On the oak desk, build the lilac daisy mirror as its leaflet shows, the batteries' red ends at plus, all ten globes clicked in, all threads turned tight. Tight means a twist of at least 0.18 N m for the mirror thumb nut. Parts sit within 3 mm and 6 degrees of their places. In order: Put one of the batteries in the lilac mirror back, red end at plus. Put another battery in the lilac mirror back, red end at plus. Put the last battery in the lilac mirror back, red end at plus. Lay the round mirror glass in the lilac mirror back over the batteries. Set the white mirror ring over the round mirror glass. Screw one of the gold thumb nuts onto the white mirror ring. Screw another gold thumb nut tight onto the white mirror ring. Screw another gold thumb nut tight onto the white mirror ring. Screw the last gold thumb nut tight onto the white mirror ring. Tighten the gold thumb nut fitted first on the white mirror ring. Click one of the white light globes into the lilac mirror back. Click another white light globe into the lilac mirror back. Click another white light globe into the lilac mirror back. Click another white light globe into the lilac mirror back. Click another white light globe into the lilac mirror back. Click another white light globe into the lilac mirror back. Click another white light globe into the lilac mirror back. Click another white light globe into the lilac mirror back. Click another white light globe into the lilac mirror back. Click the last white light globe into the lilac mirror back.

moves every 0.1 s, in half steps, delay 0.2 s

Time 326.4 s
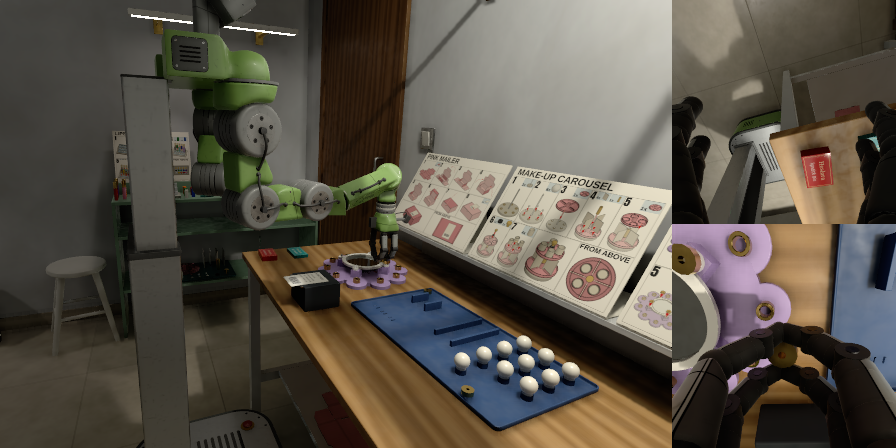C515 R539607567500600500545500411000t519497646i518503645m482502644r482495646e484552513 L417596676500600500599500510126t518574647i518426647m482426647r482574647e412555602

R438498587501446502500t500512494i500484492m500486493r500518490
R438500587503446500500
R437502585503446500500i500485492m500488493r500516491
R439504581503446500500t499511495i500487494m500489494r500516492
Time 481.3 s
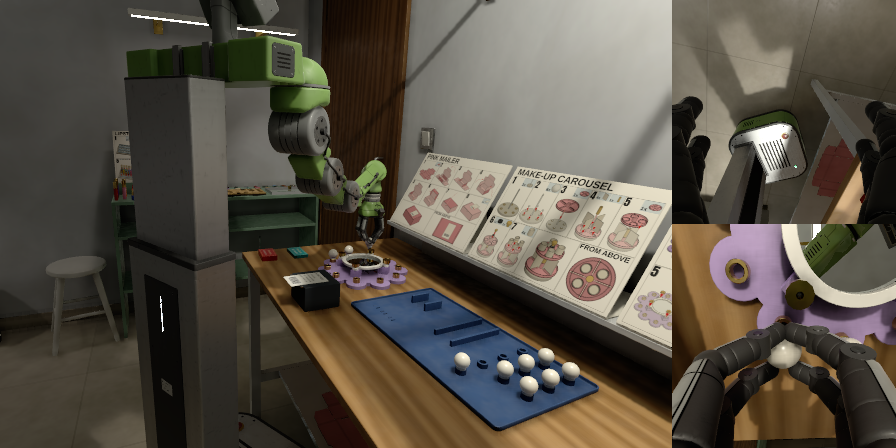C515 R537613631500600499408500462000t519495645i518507646m482511646r482487647e506558561 L356596652500600500582500557126t518574647i518426647m482426647r482574647e387557586

R500510497t499506497i500487494m500487494r500515494
hold
hold
hold
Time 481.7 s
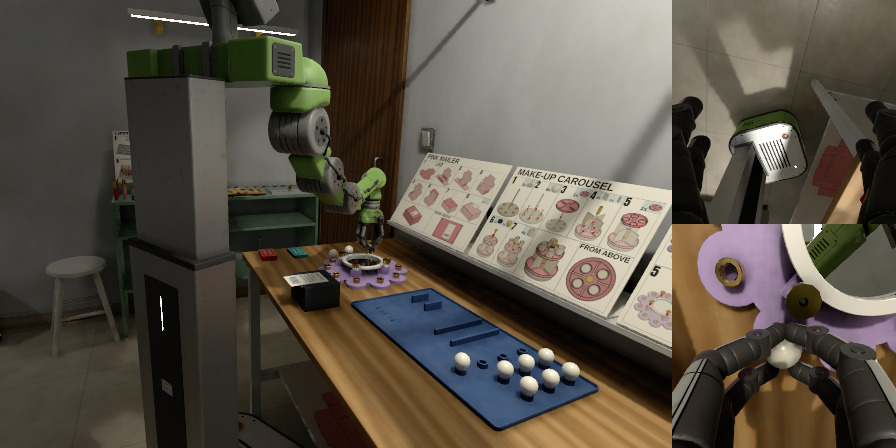C515 R537618632500600499408500462000t519495645i518507646m482511646r482487647e506559561 L356596652500600500582500557126t518574647i518426647m482426647r482574647e387557586

R500506497
R500516497
R500520497
R499524496t499507497m500486494r500516493
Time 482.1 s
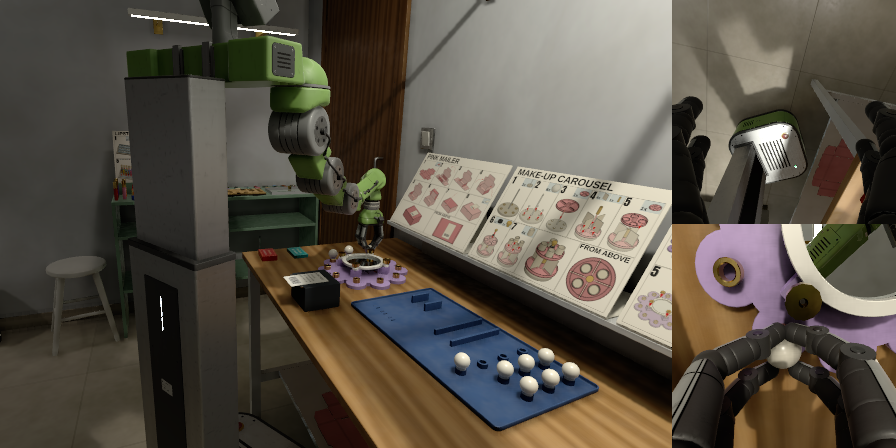C515 R537619632500600500408500462000t519495645i518507646m482511646r482487647e506559561 L356596652500600500582500557126t518574647i518426647m482426647r482574647e387557586

R499524496t499508496i500485492m500484493r500518492
Rt499509495i500483491m500483492r500519491
R499516496t499510495i500482491m500482492r500520491
R499508496
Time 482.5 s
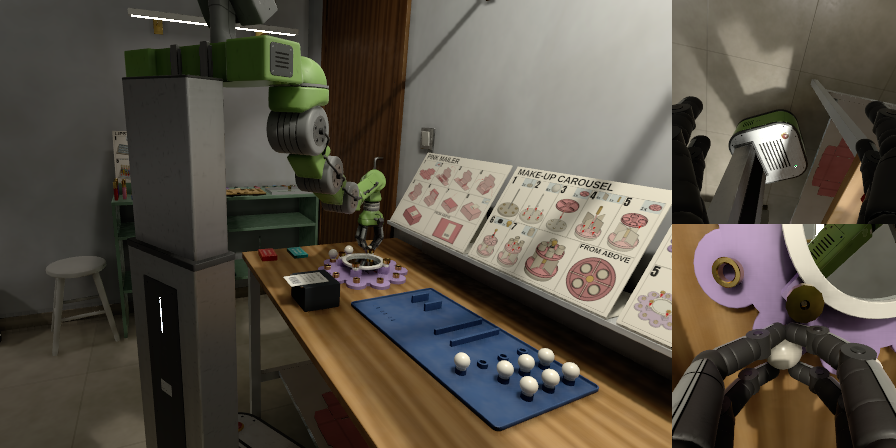C515 R537620632501600501407501462000t519496645i518507646m482511646r482488646e506558561 L356596652500600500582500557126t518574647i518426647m482426647r482574647e387558586

R499500496
R499494496
hold
R498494497t499508496i500484492m500484493r500517492
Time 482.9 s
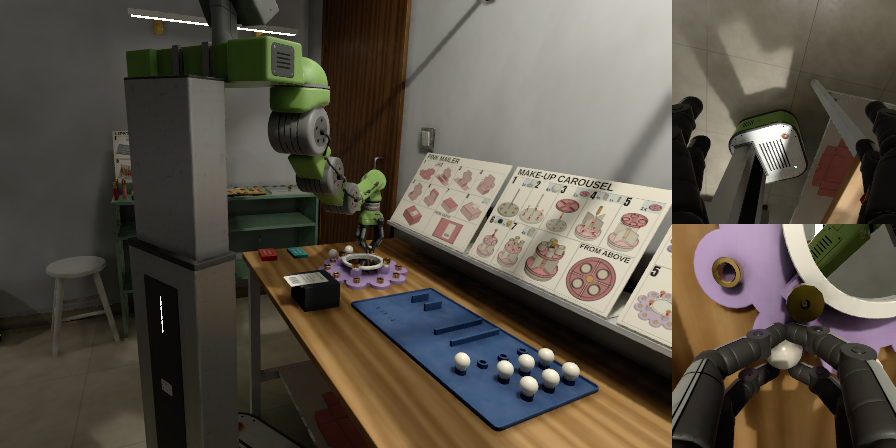C515 R537620632500600500407500462000t519496645i518507646m482511646r482488646e506559561 L356596653500600500582500557126t518574647i518426647m482426647r482574647e387558586

Rt499506497i500486494m500486494r500515494
Rt499508496i500484492m500484493r500517492
Rt499509495i500482491m500483492r500519491
Rm500482491r500520490
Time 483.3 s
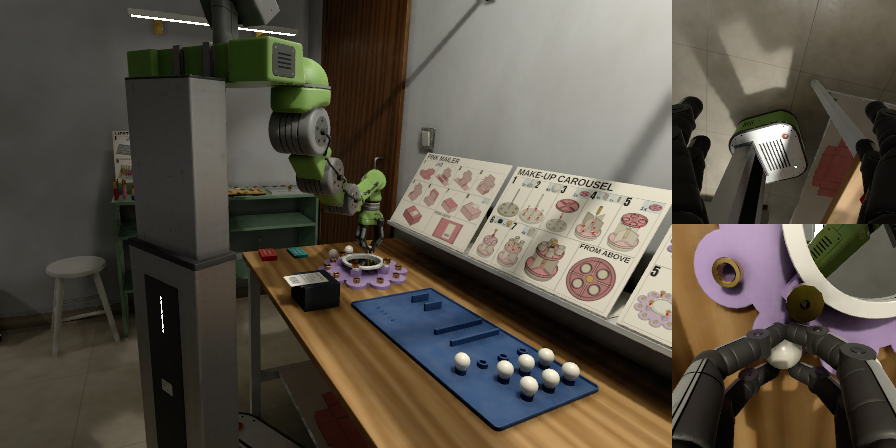C515 R537620632500600500408500462000t519495645i518507646m482511646r482488647e506559561 L356596652500600500582500557126t518574647i518426647m482426647r482574647e387557586

R500496497t499503497i500489494m500489494r500513494
Rt499492500i500504498m500501498r500500498
R500480497t499484502i500514500m500510500r500491500
R502460493t499483502i500516501m500512501r500490500
R508448471t500488502r500491501
R518448444t500496501i500505501m500505501r500496501
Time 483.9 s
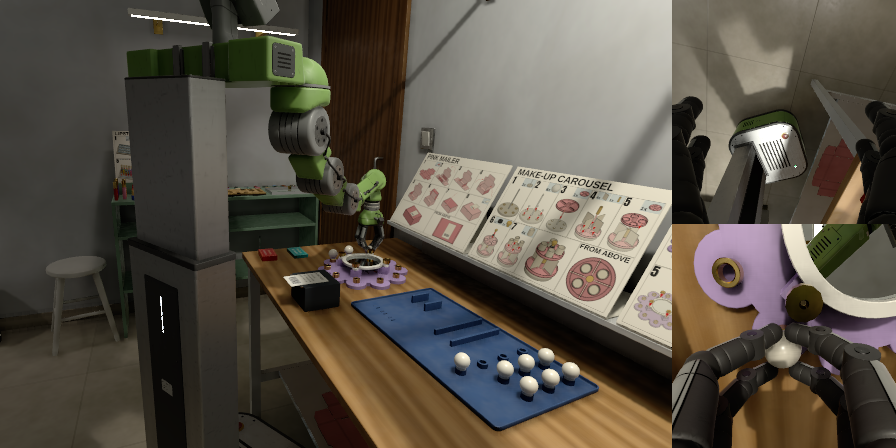C515 R537618632500600500408500462007t519488645i518511645m482513645r482486646e506559561 L356596652500600500582500557126t518574647i518426647m482426647r482574647e387557586

R530460417
R537478399t500501500
R539494393
R541500391498498501500
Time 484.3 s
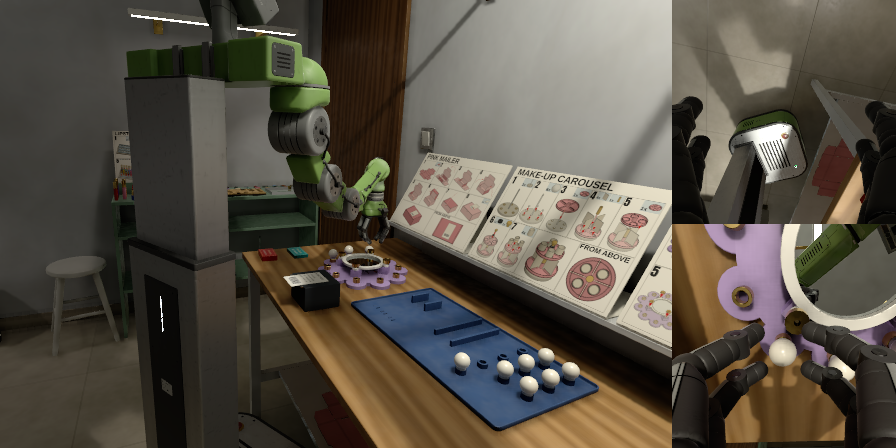C515 R540608622501600501408501462029t518477647i518522647m482522647r482477647e506563554 L356596652500600500582500557126t518574647i518426647m482426647r482574647e387557586

R538502391
R538502391
R537500389
R537500389
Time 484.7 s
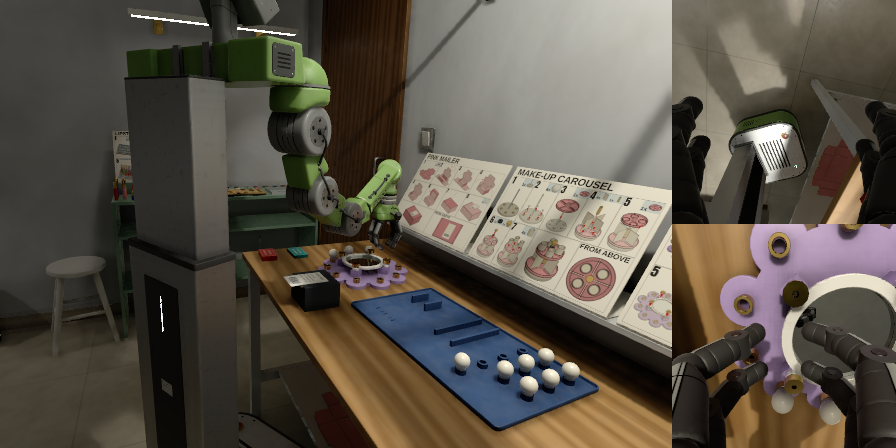C515 R548607601501600501408501461029t518478647i518522647m482522647r482477647e507570540 L356596652500600500582500557126t518574647i518426647m482426647r482574647e387557586

R536502388
R534502389497498500500
R531502389
R531502389
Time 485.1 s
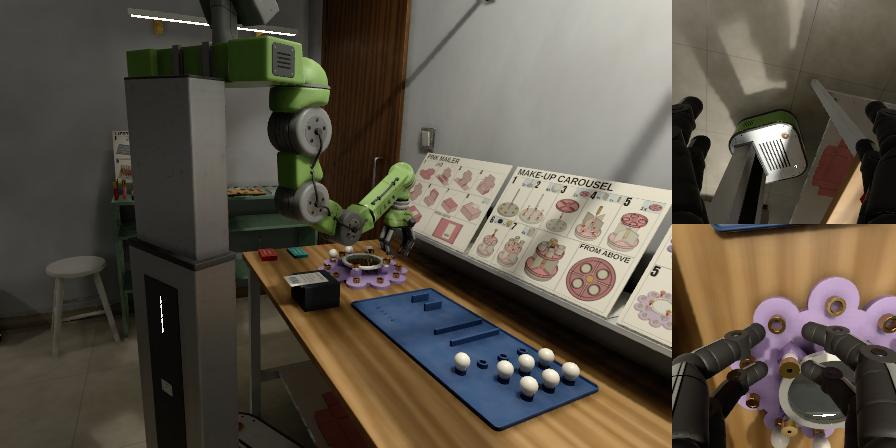C515 R555607579500600501408501461028t518478647i518522647m482522647r482477647e505573527 L356596652500600500582500557126t518574647i518426647m482426647r482574647e387557586

R530502387497498502500
R527502387
R524502386
R523500388
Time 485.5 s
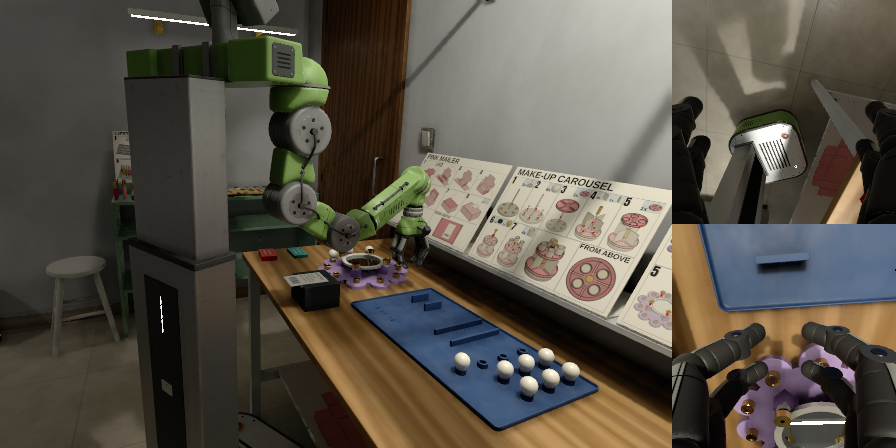C515 R562607557500600501408501460028t518478647i518522647m482522647r482477647e503573516 L356596652500600500582500557126t518574647i518426647m482426647r482574647e387557586

R522500386
R520502387499498498500
R517502387
R514500386
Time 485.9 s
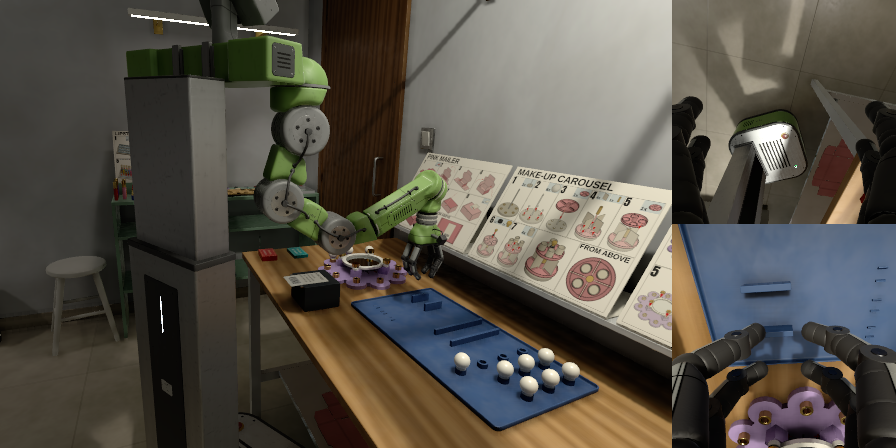C515 R567607534500600501408500460028t518478647i518522647m482522647r482477647e500572507 L356596652500600500582500557126t518574647i518426647m482426647r482574647e387557586

R512500386
R509500386
R506502385498498501500
R504500386
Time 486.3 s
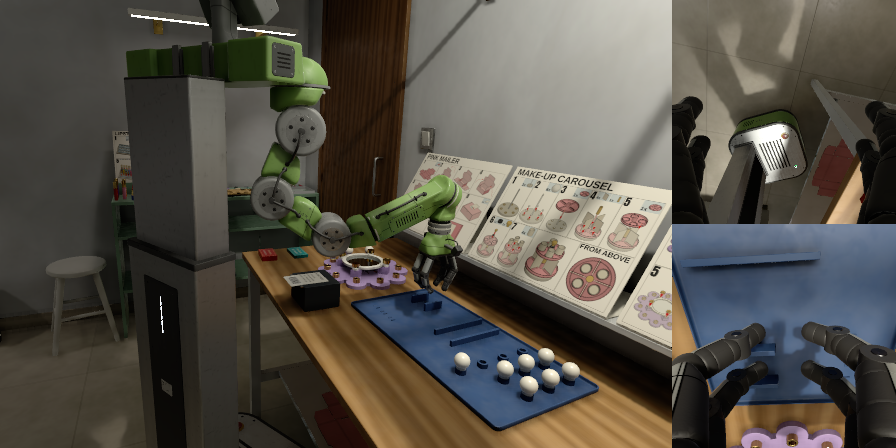C515 R570607511500600501409501459028t518478647i518522647m482522647r482477647e498571502 L356596652500600500582500557126t518574647i518426647m482426647r482574647e387557586

R503500388
R504500386
R503500385
R502504386497498500500
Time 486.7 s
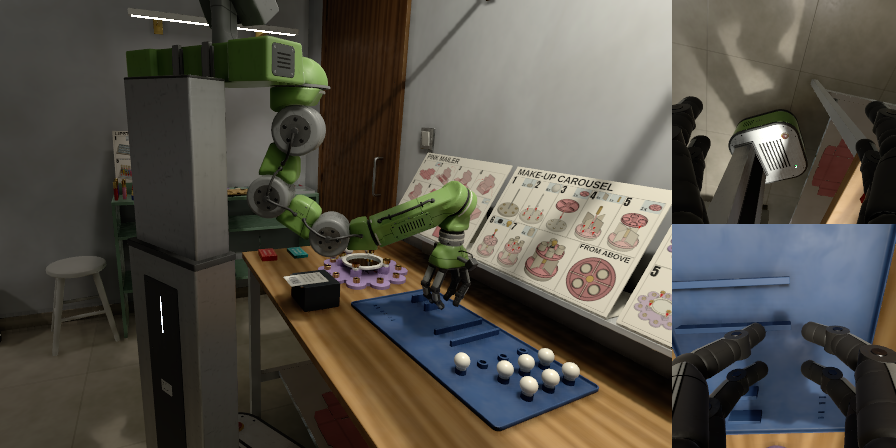C515 R571608488500600501409500458028t518478647i518522647m482522647r482477647e499569497 L356596652500600500582500557126t518574647i518426647m482426647r482574647e387557586

R503510388
R502520393
R502540413
R501558439
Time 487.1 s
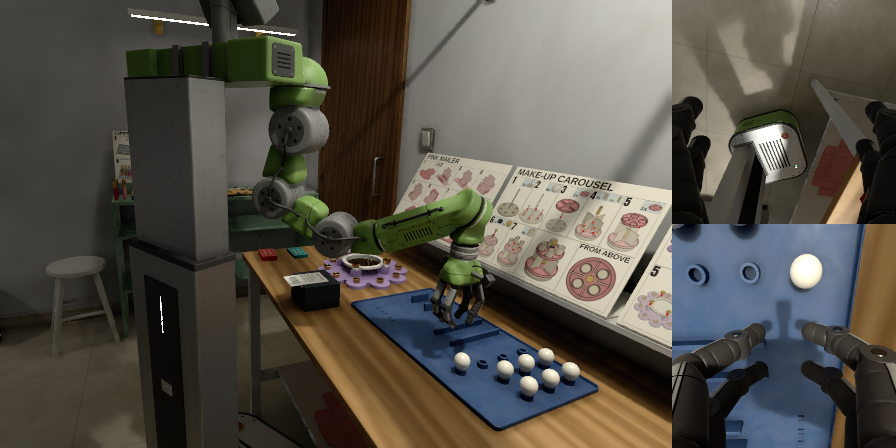C515 R572609465500600501410500457028t518478647i518522647m482522647r482477647e503568490 L356596652500600500582500557126t518574647i518426647m482426647r482574647e387557586

R500558467
R502546489
R500528500
R498512501
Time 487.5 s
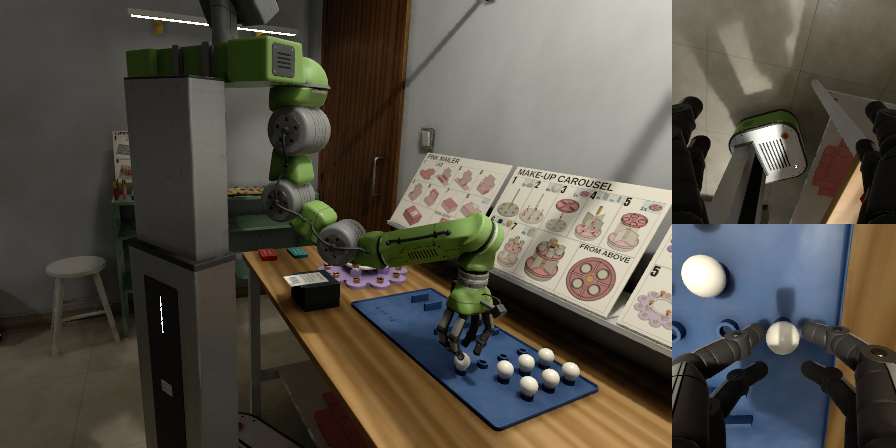C515 R572618451499600501410500457028t518478647i518522647m482522647r482477647e506571485 L356596652500600500582500557126t518574647i518426647m482426647r482574647e387557586

R498502501
hold
hold
hold
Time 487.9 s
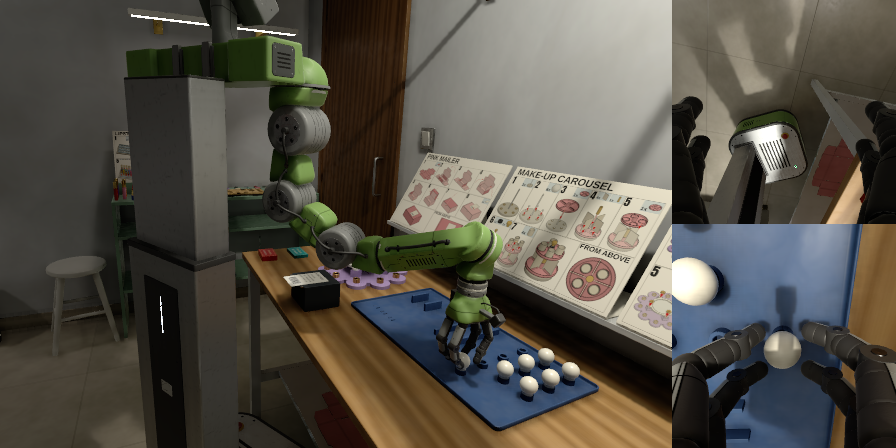C515 R573622451500600500410500457028t518478647i518522647m482522647r482477647e505573486 L356596652500600500582500557126t518574647i518426647m482426647r482574647e387558586

hold
hold
R498500501
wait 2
R497500500
hold
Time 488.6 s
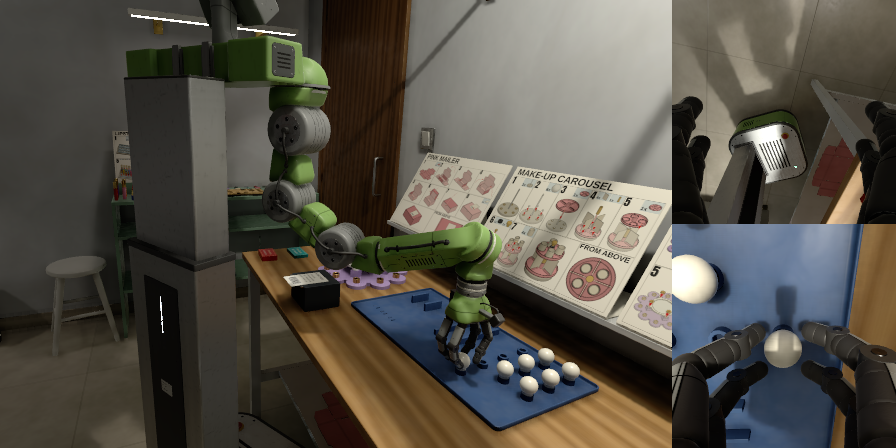C515 R572622452500600500410500457028t518478647i518522647m482522647r482477647e505573486 L356596652500600500582500557126t518574647i518426647m482426647r482574647e387558586

Rt500504500i500497500m500497500r500504500
Rt500506500i500495500m500495500r500506500
Rt500506500i500495500m500495500r500506500
Rt500506500i500494500m500495500r500506500
Rt500506500i500494500m500495500r500506500
Rt500506500i500494500m500495500r500506500
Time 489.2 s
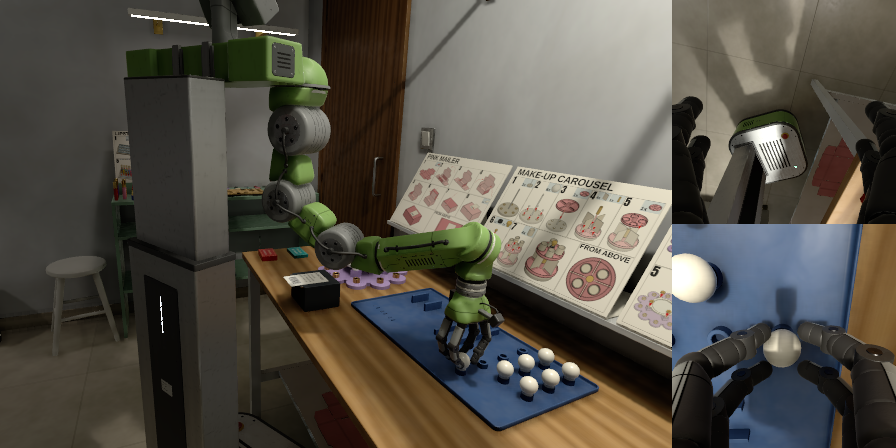C515 R572622452500600500410500457019t518483647i518518647m482519647r482482647e505573486 L356596652500600500582500557126t518574647i518426647m482426647r482574647e387558586

Rt500501500i500494500m500495500r500506500
Ri500494500m500495500r500502500
Rt500499499i500493499m500499500r500501499
Ri500493499
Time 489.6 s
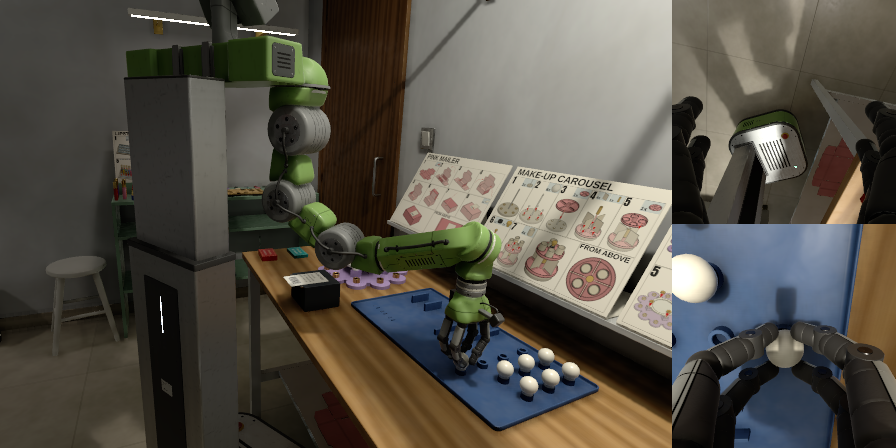C515 R572622452500600500410500457009t518488647i518513647m482514647r482488648e505573486 L356596652500600500582500557126t518574647i518426647m482426647r482574647e387558586

Rt500505498i500495498m500495498r500508497
Rt500510496i500488494m500487495r500516494
Rt500512495i500485492m500484493r500518492
Rt500509496m500487494
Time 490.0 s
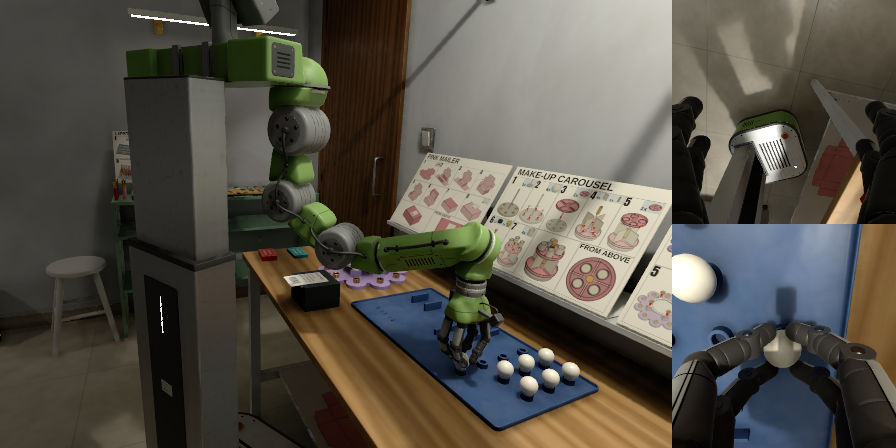C515 R572622452500600500410500457006t518487647i518509648m482512647r482487647e505573486 L356596652500600500582500557126t518574647i518426647m482426647r482574647e387558586

R500496500m500487494r500517493
R500480500t499508497i500485493m500487494
R500458500r500517493
R501428512i500484492m500486494r500517492
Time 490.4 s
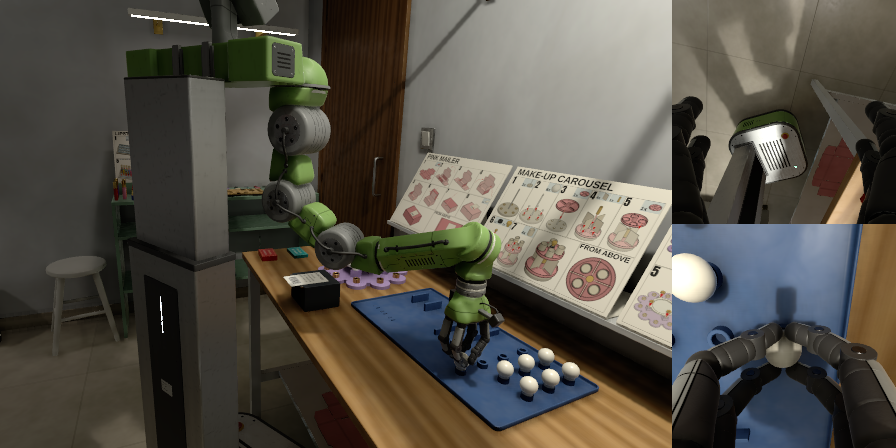C515 R572622452500600500410500457001t519492645i518509647m482509646r482489647e505573486 L356596652500600500582500557126t518574647i518426647m482426647r482574647e387558586

R502412529t499509496i500483491m500485492r500518491
R506418561t499510495i500480490m500483491r500520490
R508438587t499511495i500479489m500481491r500522489
R510462606501502502500
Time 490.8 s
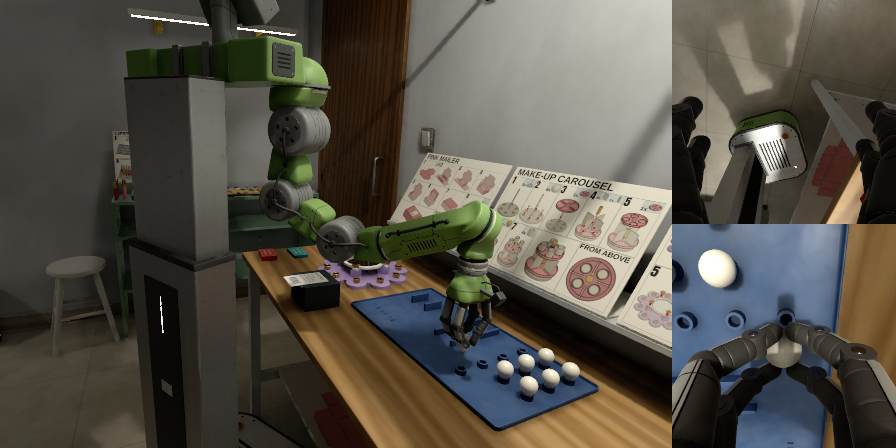C515 R573610455500600500410500457001t519492645i518509647m482509646r482490647e505568486 L356596652500600500582500557126t518574647i518426647m482426647r482574647e387558586

R511480614
R511492617
R508498617
R504500615
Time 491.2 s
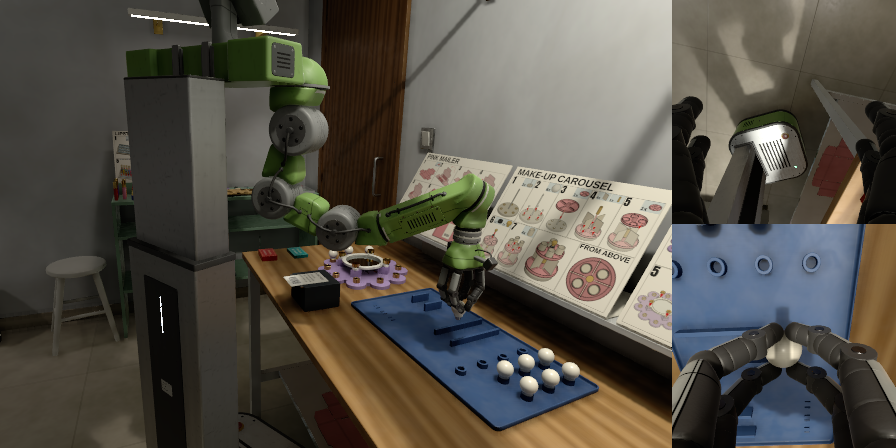C515 R574601475500600499409500458001t519492645i518509647m482509646r482490647e504564493 L356596652500600500582500557126t518574647i518426647m482426647r482574647e387558586

R500500616
R495500616502502499500
R492500616
R487498615503502500500
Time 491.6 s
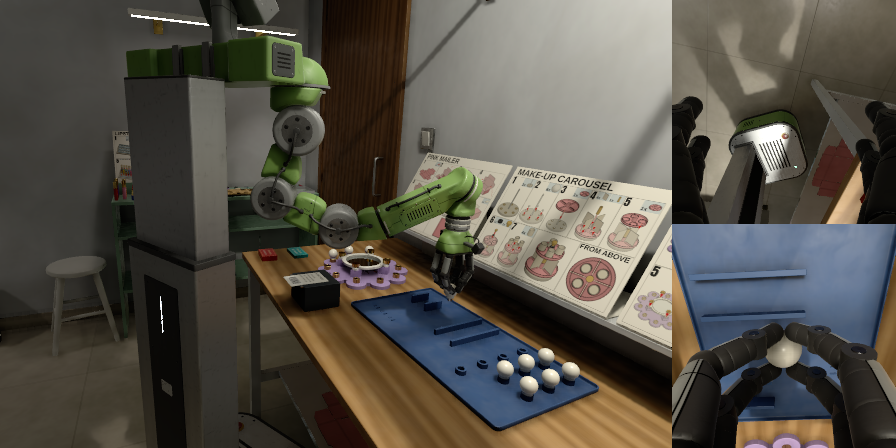C515 R576600499500600499409500458000t519492645i518509647m482509646r482490647e504564499 L356596652500600500582500557126t518574647i518426647m482426647r482574647e387558586

R481500614
R474500612
R470498610
R461498607
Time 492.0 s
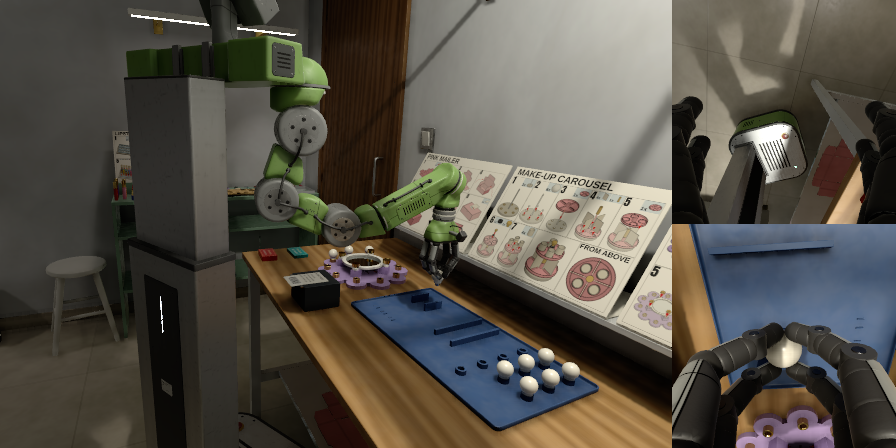C515 R573600523500600499409500459000t519492645i518509647m482509646r482490647e504565506 L356596652500600500582500557126t518574647i518426647m482426647r482574647e387558586

R452498606503502500500
R444498602
R438500597
R429500589
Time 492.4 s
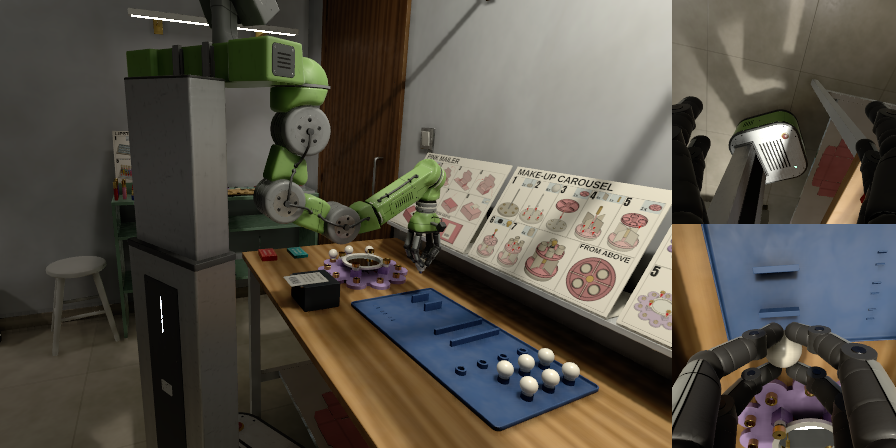C515 R565600546500600499408500460000t519493645i518509647m482509646r482490647e502566512 L356596652500600500582500557126t518574647i518426647m482426647r482574647e387558586

R420498583501502502500
R414498575
R406500568
R403500561
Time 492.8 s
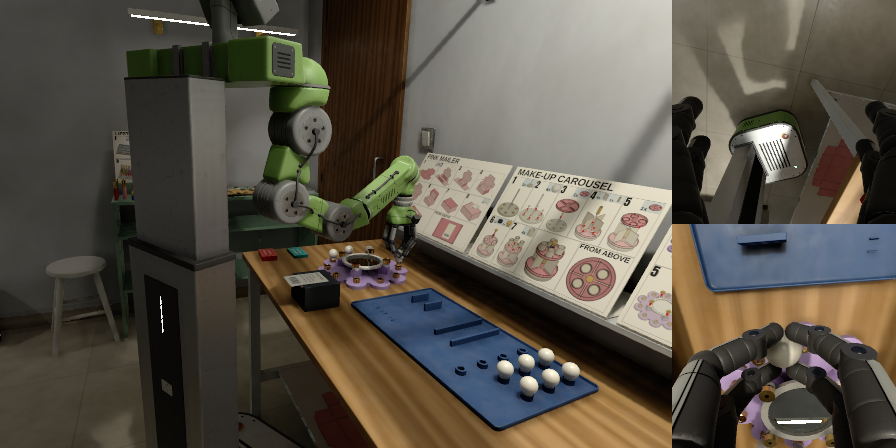C515 R551600565500600499408500461001t519493645i518509647m482509646r482490647e498565517 L356596652500600500582500557126t518574647i518426647m482426647r482574647e387558586

R401498558
R401498558501502502500
R401498558
R402502556
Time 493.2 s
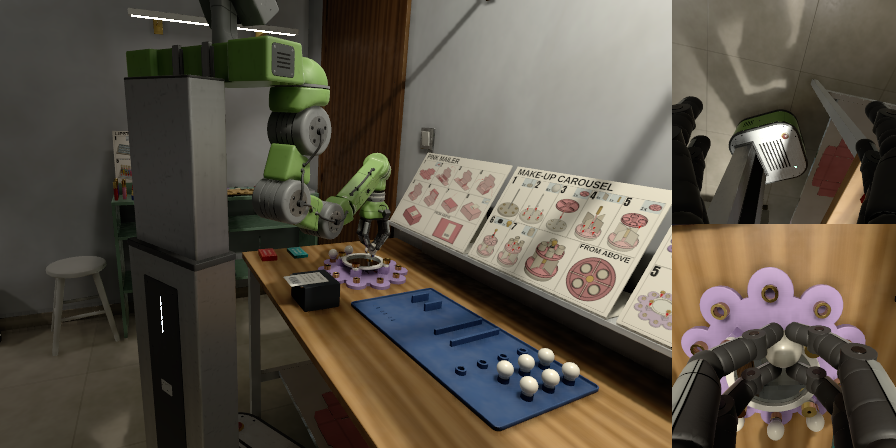C515 R531600579500600499408500461001t519493645i518509647m482509646r482490647e492565519 L356596652500600500582500557126t518574647i518426647m482426647r482574647e387558586

R404504555
R409512552
R419518546
R441526532503502500500
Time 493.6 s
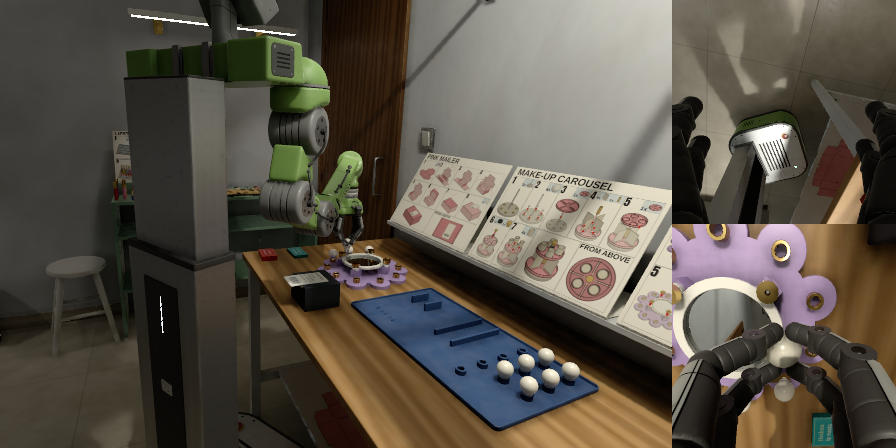C515 R511601591500600499408500462001t519493645i518509647m482509646r482490647e487566523 L356596652500600500582500557126t518574647i518426647m482426647r482574647e387558586

R466528518
R486520505
R496508501
Re497458490
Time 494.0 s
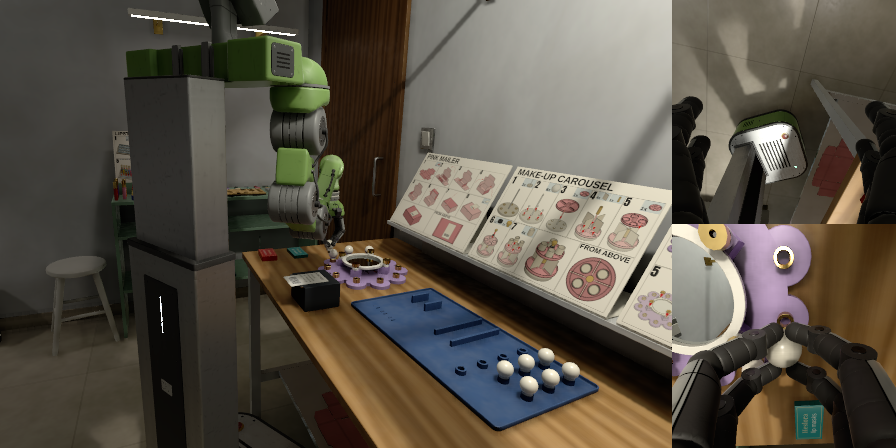C515 R498606598501600500407501463000t519493645i518509647m482509646r482490647e484571528 L356596652500600500582500557126t518574647i518426647m482426647r482574647e387558586

Re497456490
hold
R500500497
R500502497
R500516497
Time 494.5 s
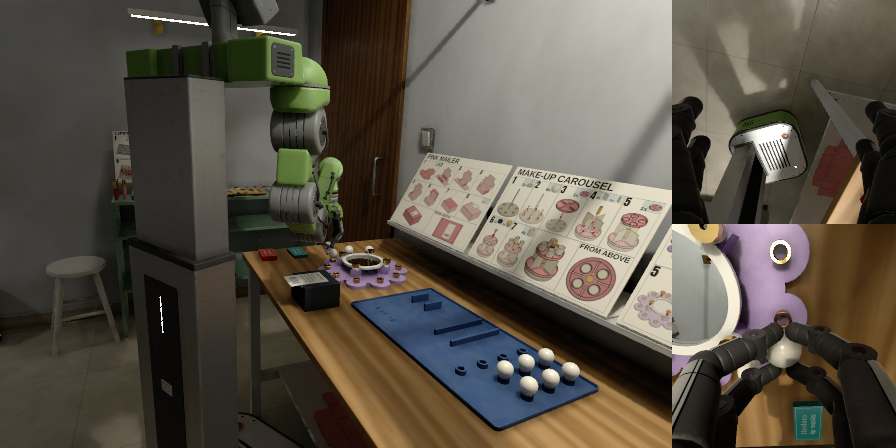C515 R497607599500600500407500463000t519493645i518509647m482509646r482490647e484572528 L356596652500600500582500557126t518574647i518426647m482426647r482574647e387557586

R502532496e499514496
R502542496e498514491
R502544496e498512487
R500534497e498512491
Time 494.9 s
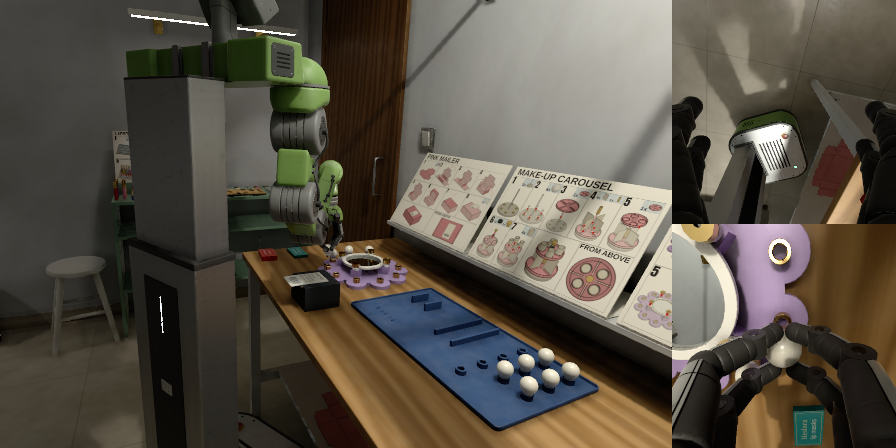C515 R497610599500600500407500463000t519493645i518509647m482509646r482490647e484574527 L356596652500600500582500557126t518574647i518426647m482426647r482574647e387557586

R500524497e498510494
Re499506498
R500504497
hold
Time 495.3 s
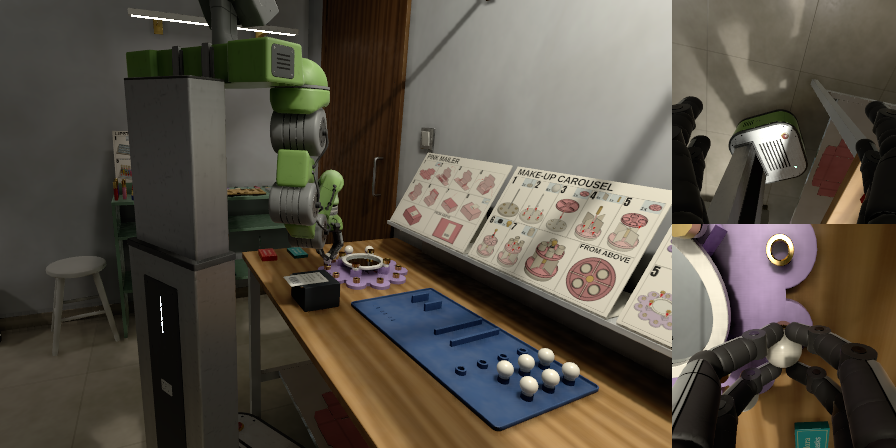C515 R497618599500600500407500463000t519493645i518509647m482509646r482490647e484576526 L356596652500600500582500557126t518574647i518426647m482426647r482574647e387558586

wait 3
R502498496
R502496496
hold
R502498496
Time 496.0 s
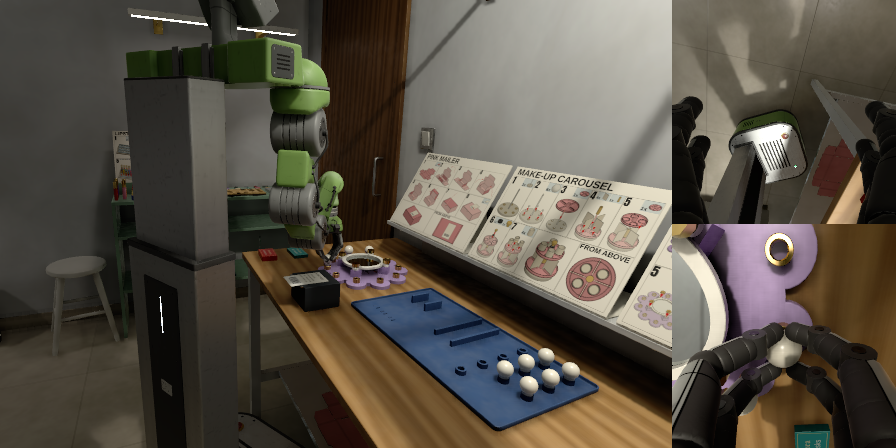C515 R497619599500600500407500463000t519493645i518509647m482509646r482490647e484576525 L356596652500600500582500557126t518574647i518426647m482426647r482574647e387558586

hold
hold
R502508496
R502516496
R502522496
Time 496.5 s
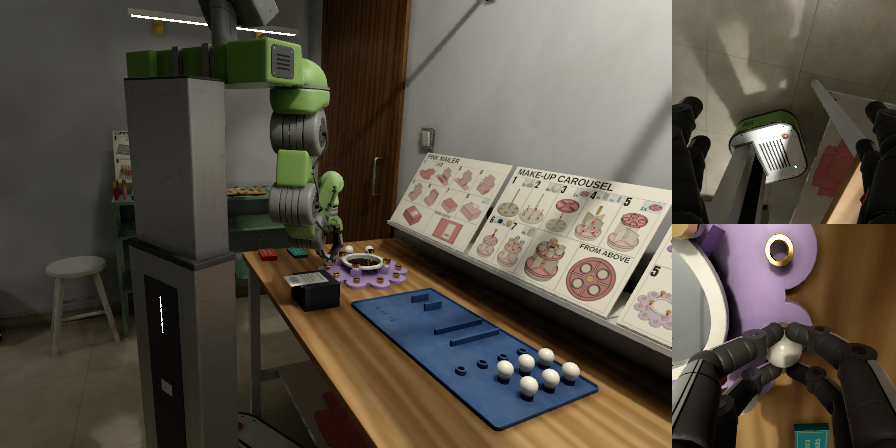C515 R497618598500600500407500463000t519493645i518509647m482509646r482490647e484576525 L356596652500600500582500557126t518574647i518426647m482426647r482574647e387558586

R502524496
R502524496
hold
R502516496
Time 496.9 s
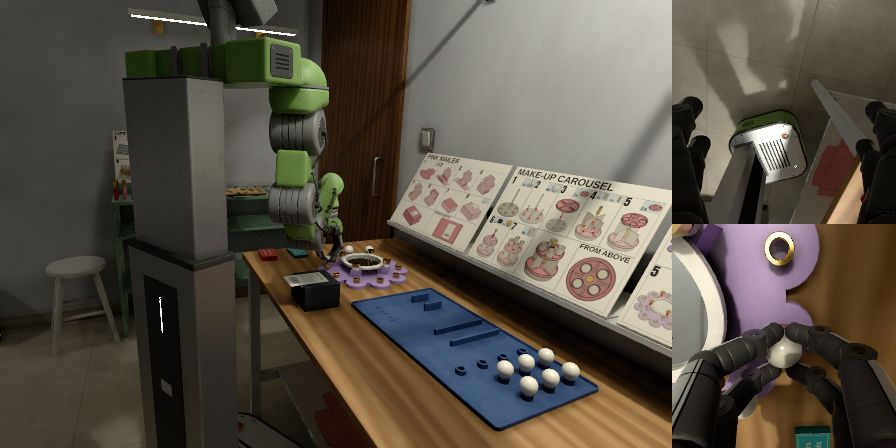C515 R497620599500600501407501463000t519493645i518509647m482509646r482490647e484577525 L356596652500600500582500557126t518574647i518426647m482426647r482574647e387558586

R502508496
R502502496
R501496494
R501494494
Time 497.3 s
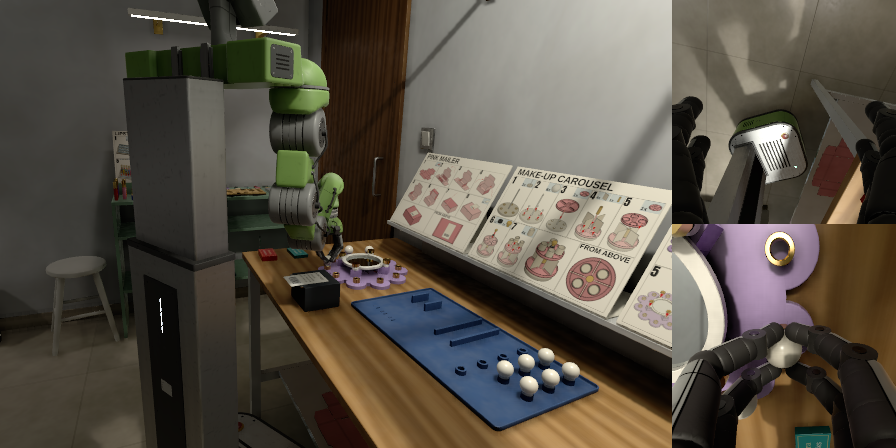C515 R497620599500600501407500463000t519493645i518509647m482509646r482490647e484577525 L356596652500600500582500557126t518574647i518426647m482426647r482574647e387558586

hold
hold
hold
hold
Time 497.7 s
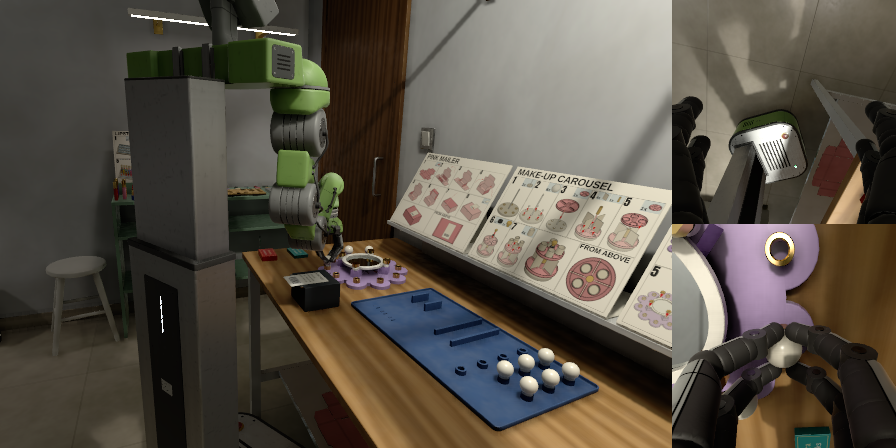C515 R497620598500600500407500463000t519493645i518509647m482509646r482490647e484577525 L356596653500600500582500557126t518574647i518426647m482426647r482574647e387558586

hold
R502498499500500500500t499510495i500480490m500483491r500520490
R502496499t499502498i500490494m500491495r500511494
R502480499t499491501i500504499m500505499r500496499
R505460496t499485502i500512500m500513501r500488500
R524444482t499485502i500514500m500514501r500487500
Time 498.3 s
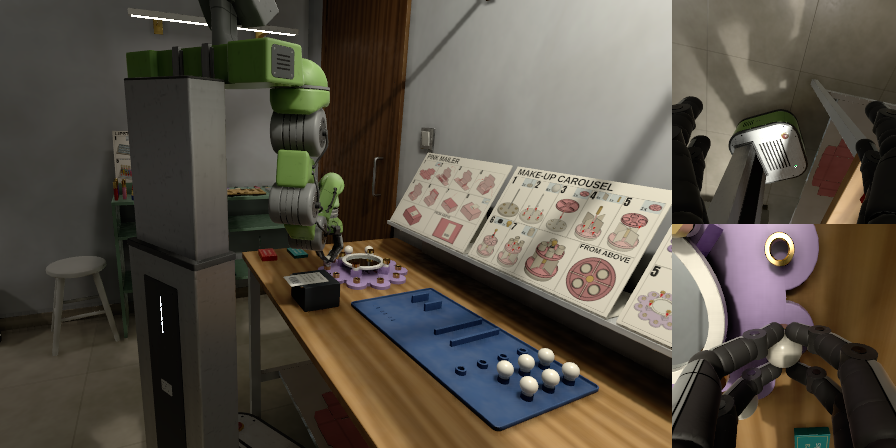C515 R497620598500600500407500462000t519493645i518509647m482509646r482490647e484577525 L356596652500600500582500557126t518574647i518426647m482426647r482574647e387558586

R547446462t500492501r500490501
R572462446t500498500i500504500m500504500r500496500
R586480435498498501500
R594494432
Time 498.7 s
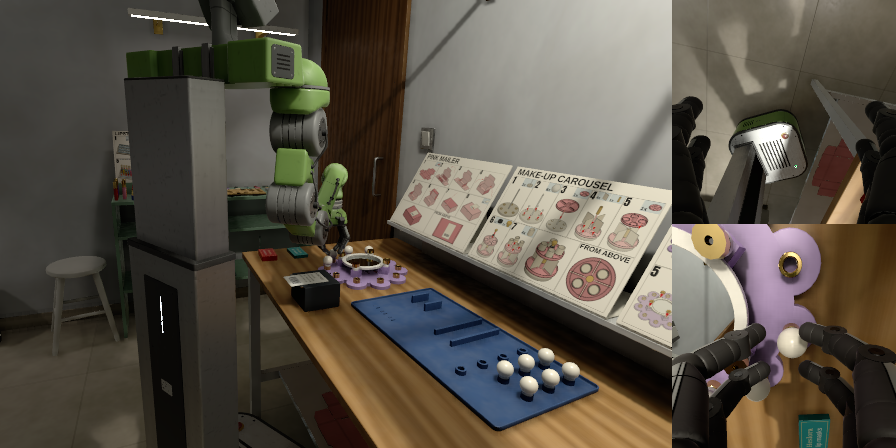C515 R502610595500600501407500463028t518477647i518522646m482522647r482478647e485572524 L356596652500600500582500557126t518574647i518426647m482426647r482574647e387558586

R594498432e510476467 Le500502500
R593502430499498498500
R591500428
R593502427
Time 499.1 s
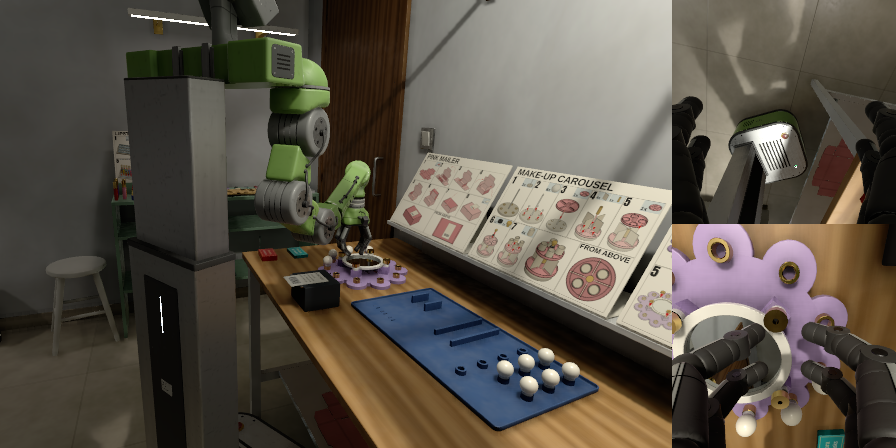C515 R521607582499600501408499462029t518478647i518522646m482522647r482477647e488569517 L356596652500600500582500557126t518574647i518426647m482426647r482574647e387558586

R593500427
R591502424
R588500424
R587500422499498498500
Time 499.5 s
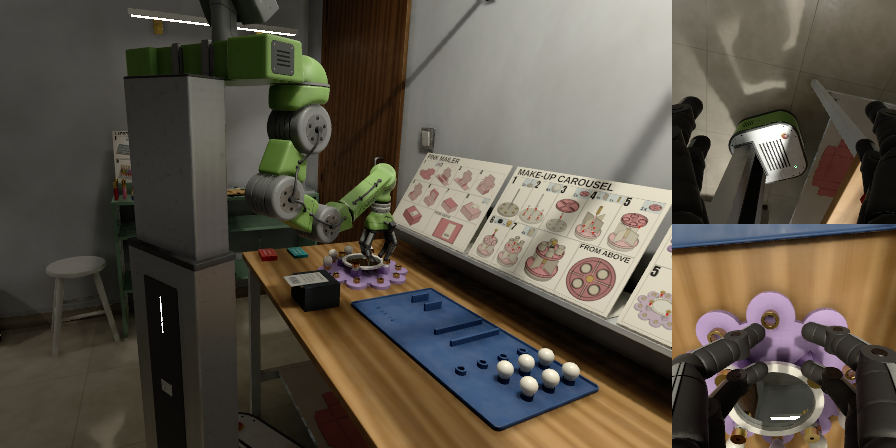C515 R540607568499600501408500461029t518478647i518522646m482522647r482477647e491566513 L356596652500600500582500557126t518574647i518426647m482426647r482574647e387558586

R585500420
R584500419
R583500417
R580500417
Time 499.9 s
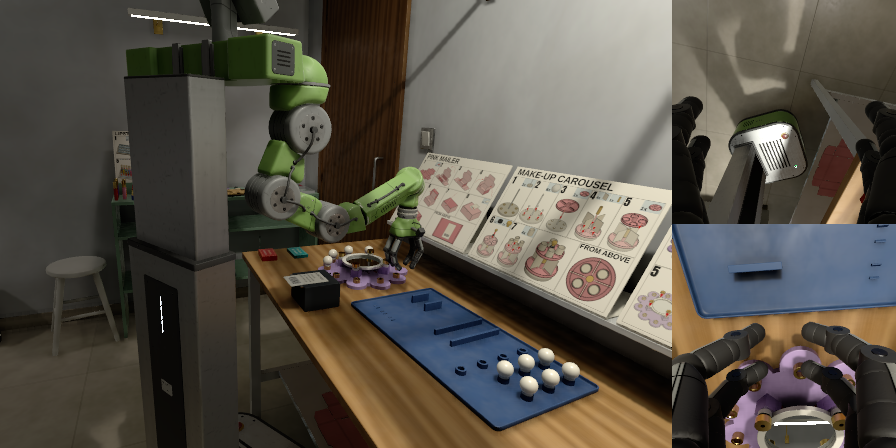C515 R557608553499600501408499460029t518478647i518522646m482522647r482477647e496565511 L356596652500600500582500557126t518574647i518426647m482426647r482574647e387558586

R578500414499498498500
R576500412
R572500410
R571500409
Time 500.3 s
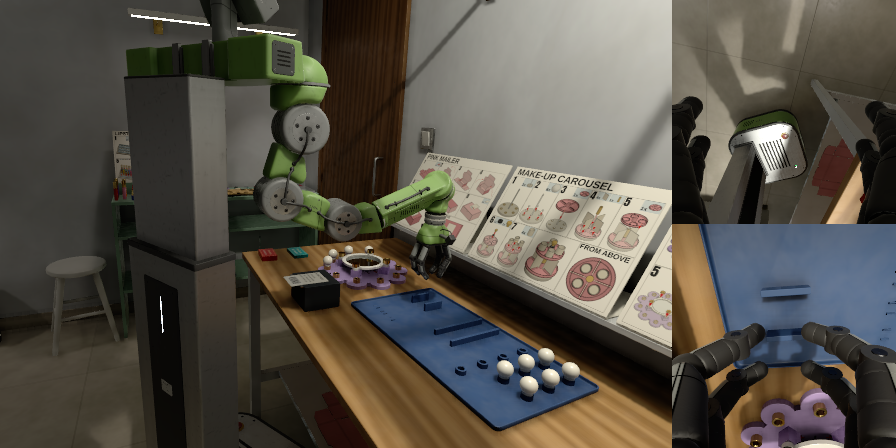C515 R574608536499600500408499460029t518478647i518522646m482522647r482477647e505563509 L356596652500600500582500557126t518574647i518426647m482426647r482574647e387558586

R569500405
R565500403499498498500
R561500401
R558498401
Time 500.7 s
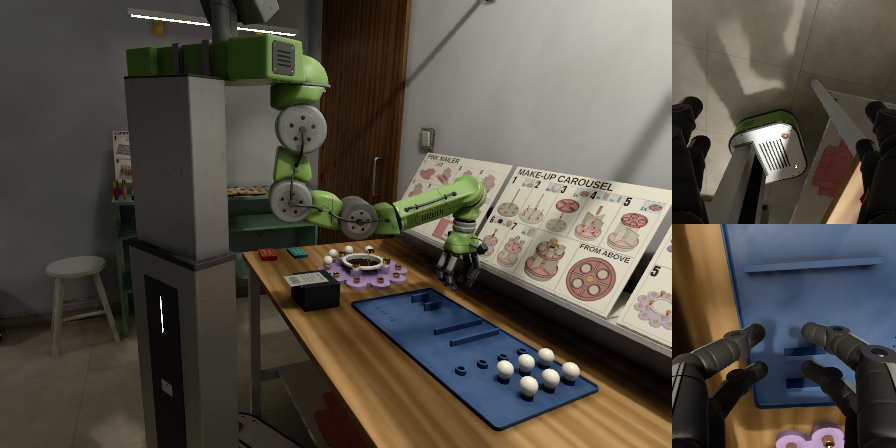C515 R589608518499600500409499459029t518478647i518522646m482522647r482477647e515560505 L356596652500600500582500557126t518574647i518426647m482426647r482574647e387558586

R556498398
R553498397
R553500397500498497500
R554500399
